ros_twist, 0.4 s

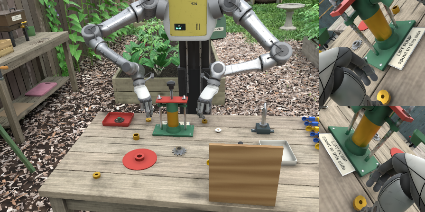R 517 -157 56, 0 0 -100, 85 53 0, 39, tips 14 23 134, 26 79 136, 6 78 135, -11 44 71. L 490 142 57, 0 0 -100, -93 37 0, 39, tips 14 -23 134, 26 -78 136, 7 -79 135, -11 -43 71. Base. Camera 1781 307 754, -86 -27 -44, -26 96 -7

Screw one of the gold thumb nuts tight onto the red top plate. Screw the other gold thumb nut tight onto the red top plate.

right_twist: {linear: {x: 0.000, y: 0.001, z: -0.027}, angular: {x: 0.00, y: 0.00, z: 0.00}}
right_gripper: {position: 0.037}
right_thumb: {thumb_x: 0.000, thumb_y: 0.003, thumb_z: 0.000}
right_index: {index_x: 0.000, index_y: -0.004, index_z: 0.000}
right_middle: {middle_x: 0.000, middle_y: -0.003, middle_z: 0.000}
right_ring: {ring_x: 0.000, ring_y: 0.000, ring_z: 0.000}
left_twist: {linear: {x: 0.000, y: 0.000, z: -0.027}, angular: {x: 0.00, y: 0.00, z: 0.00}}
left_gripper: {position: 0.036}
left_thumb: {thumb_x: 0.001, thumb_y: -0.005, thumb_z: 0.000}
left_index: {index_x: -0.001, index_y: 0.007, index_z: 0.001}
left_middle: {middle_x: 0.000, middle_y: 0.003, middle_z: 0.000}
left_ring: {ring_x: 0.000, ring_y: 0.000, ring_z: 0.000}
cmd_vel: {linear: {x: 0.000, y: 0.000}, angular: {z: 0.000}}
